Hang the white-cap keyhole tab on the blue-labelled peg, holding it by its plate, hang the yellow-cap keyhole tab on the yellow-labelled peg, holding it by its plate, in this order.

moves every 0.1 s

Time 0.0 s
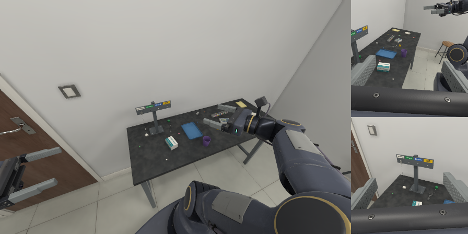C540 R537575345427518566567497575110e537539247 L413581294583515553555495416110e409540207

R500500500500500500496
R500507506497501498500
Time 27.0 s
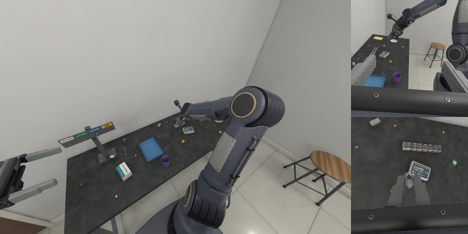C540 R511629398493576564578464551014e548542308 L413581294583515553555495416110e410540207

R487438491519505511500
R476445485514503512500
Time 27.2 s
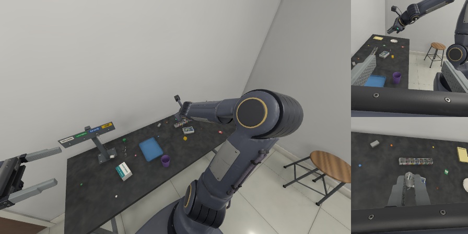C540 R507617396490566574583465543014e545537296 L413581294583515553555495416110e409540207

R463460479508500512500
R454473474503498513500
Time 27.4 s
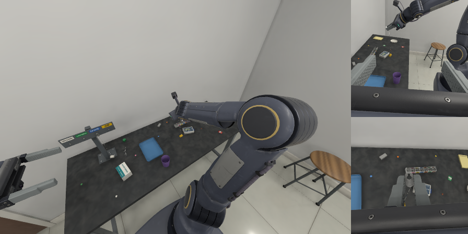C540 R499609392484562577586470542014e544535289 L413581294583515553555495416110e409540207

R445484470500496513500
R444492469498495512500
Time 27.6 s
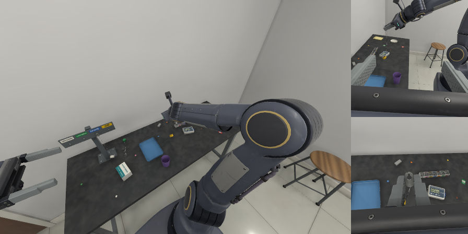C540 R488606386476560576587478545014e544535286 L413581294583515553555495416110e410540207

R442497468497495512500
R442500467497494512500
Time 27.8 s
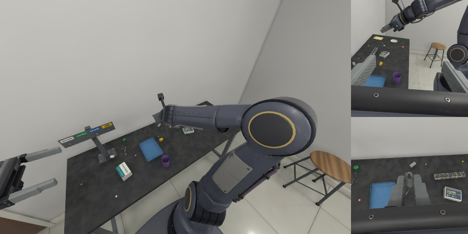C540 R476606379469560574587486548014e545535288 L413581294583515553555495416110e410540207

R441501467498495511500
R441501468499496510500
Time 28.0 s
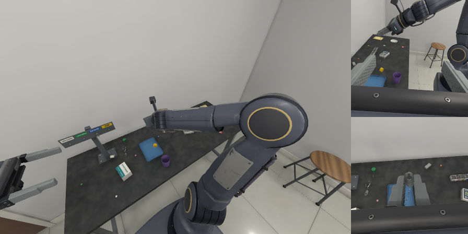C540 R463606373462558572586493551014e545536293 L413581294583515554555495416110e410540207

R441501468500496509500e497515556
R443501469501497508500
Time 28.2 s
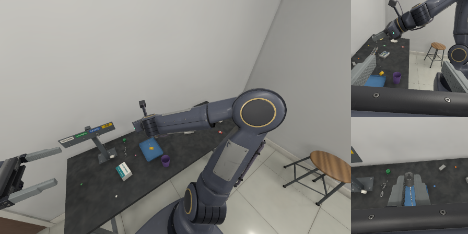C540 R451607367457555571585498553014e545539304 L413581294583515554555495416110e410540207

R443500471503498507500
R441500471505498507500
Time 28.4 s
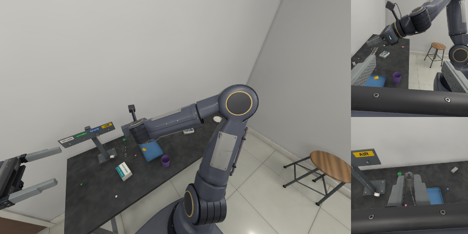C540 R439607361453552572584500554014e540544318 L413581294583515554555495416110e409540207

R441501475508499507500
R443502481512500508500
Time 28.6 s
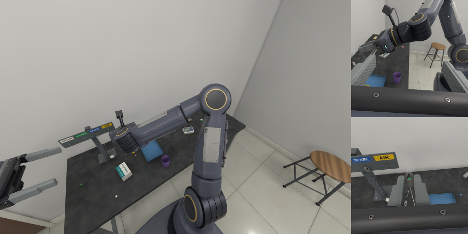C540 R427607356451545574584501555014e529549329 L413581294583515554555495416110e410540207

R447507493517501510500
R454512505520501513500
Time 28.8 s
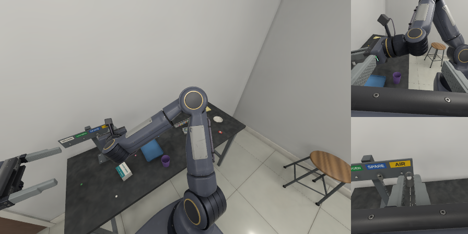C540 R416609356449531580584500554014e514555336 L413581294583515554555495416110e410540207

R467522514521500514500
R477531518520499513500
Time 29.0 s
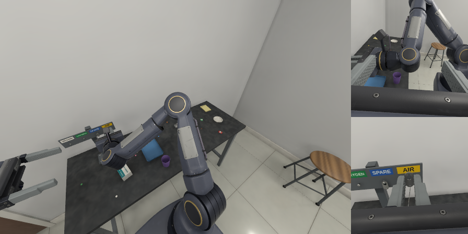C540 R409614359446514583584501554014e503563340 L413581294583515554555495416110e410540207

R485533520515499509500
R489528519509500506500
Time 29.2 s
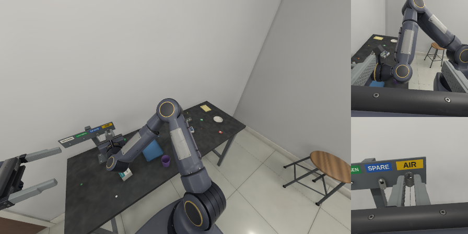C540 R406621363445503584584500555014e495572343 L413581293583515554555495416110e410540206

R492517516504500503500
R495508511502500501500
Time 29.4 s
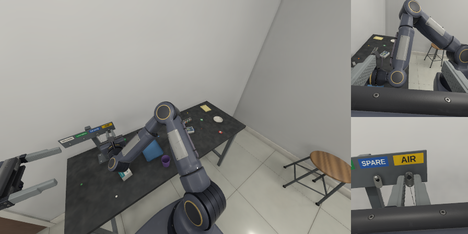C540 R404624366445500584584501555014e492577345 L413581293583515554555495416110e410540206

R498501507
R500500502
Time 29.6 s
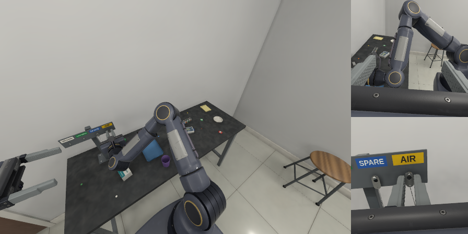C540 R404625367445500584584501555014e491578345 L413581293583515554555495416110e410540206

hold
hold
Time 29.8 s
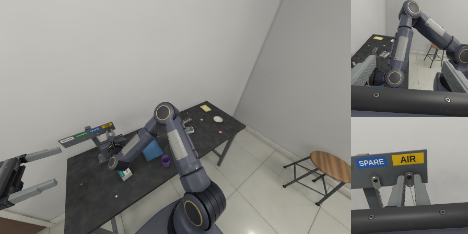C540 R403625367445500584584500555014e491578345 L413581293583515553555495416110e410540206

hold
hold
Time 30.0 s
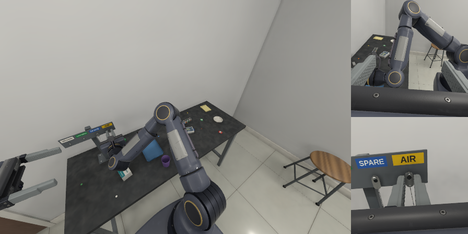C540 R403625367445500584584500555014e491578345 L413581293583515553555495416110e410540207

R502499501
hold
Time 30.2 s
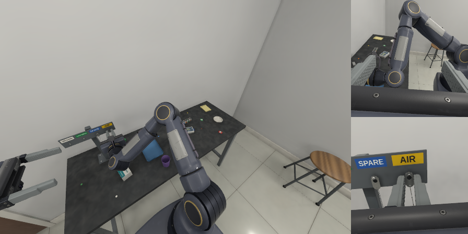C540 R404625367446500584584500554014e492578346 L413581293583515553555495416110e410540207

hold
hold
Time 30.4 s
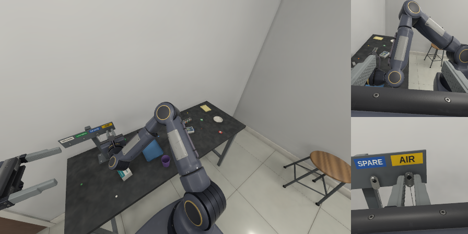C540 R404625367445500584584500555014e492578346 L413581293583515553555495416110e410540207

hold
hold
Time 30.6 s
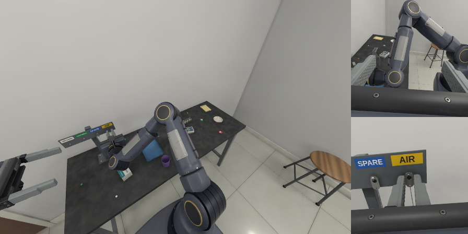C540 R404625367445500584584500555014e492578346 L413581293583515553555495416110e410540207

hold
hold
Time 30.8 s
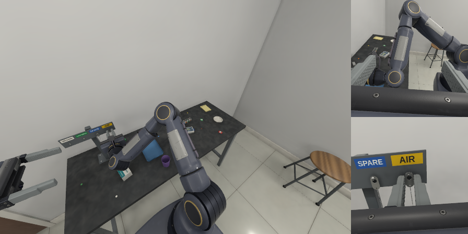C540 R404625367445500584584500555014e492578346 L413581293583515553555495416110e410540207

hold
hold
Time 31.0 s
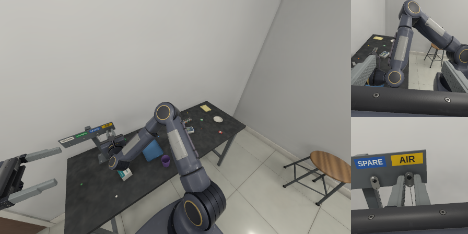C540 R404625367445500584584500555014e492578346 L413581293583515553555495416110e410540207

hold
hold
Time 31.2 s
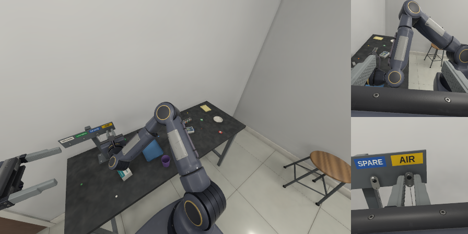C540 R404625367445500584584500555014e492578346 L413581293583515553555495416110e410540207

hold
hold
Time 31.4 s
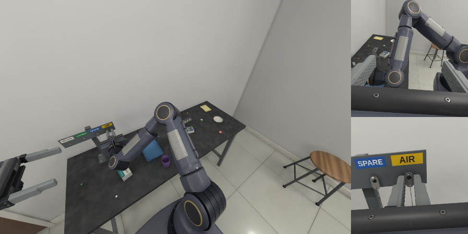C540 R404625367445500584584500555014e492578346 L413581293583515553555495416110e410540207

hold
hold
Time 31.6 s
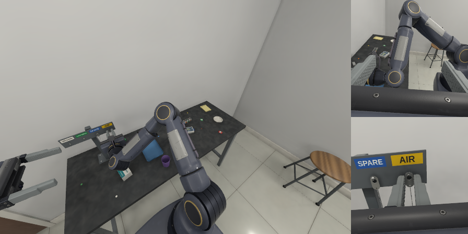C540 R404625367445500584584500555014e492578346 L413581293583515553555495416110e410540207

hold
hold
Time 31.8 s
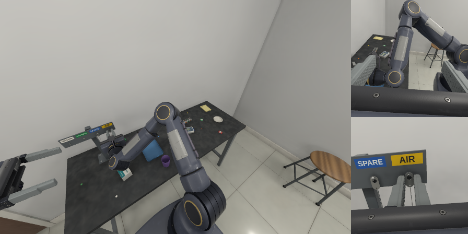C540 R404625367445500584584500555014e492578346 L413581293583515553555495416110e410540207

hold
hold
R500499500
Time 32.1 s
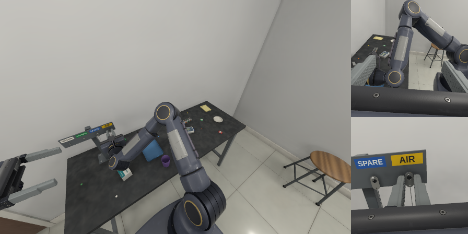C540 R404625367445500584584500555014e492578346 L413581293583515553555495416110e410540207

R499499501
R499499502
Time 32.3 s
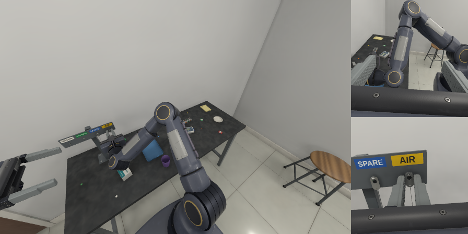C540 R403625368446500584584500554014e492578346 L413581293583515553555495416110e410540207

R499499502
R499499502
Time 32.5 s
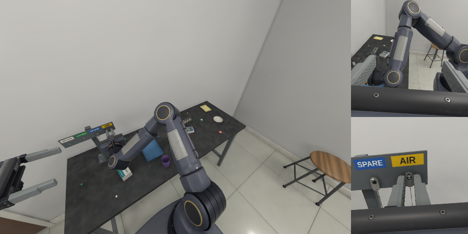C540 R403625368445500584584500555014e492578346 L413581293583515553555495416110e410540207

R499500502
R500499502
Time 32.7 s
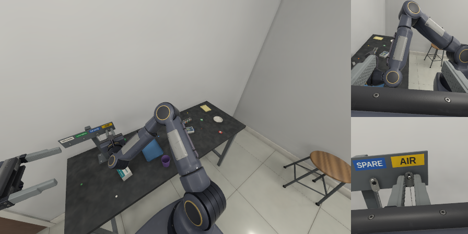C540 R402625369445500584584500555014e491578346 L413581293583515553555495416110e410540207

R500499502
hold
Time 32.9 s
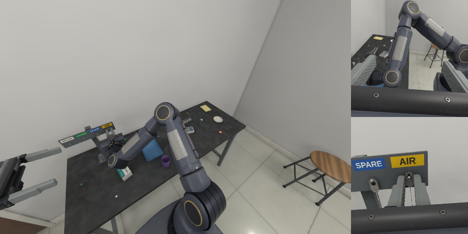C540 R402625369445500584584500555014e492578346 L413581293583515553555495416110e410540207

hold
hold
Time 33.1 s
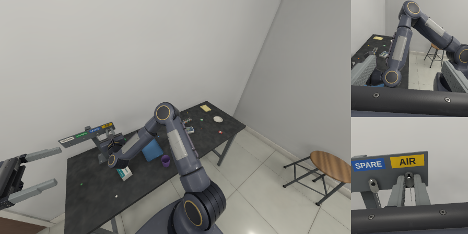C540 R402625369446500584584500554014e491578346 L413581293583515553555495416110e410540207

hold
hold
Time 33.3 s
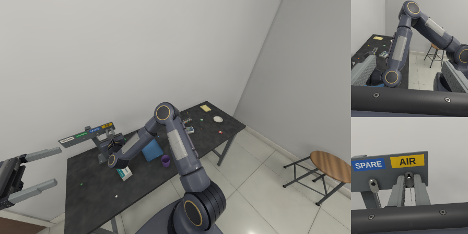C540 R402625369445500584584500555014e491578346 L413581293583515553555495416110e410540207

hold
hold
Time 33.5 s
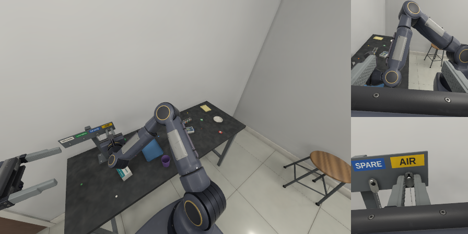C540 R402625369445500584584500555014e491578346 L413581293583515553555495416110e410540207

R501500499500500499500
hold
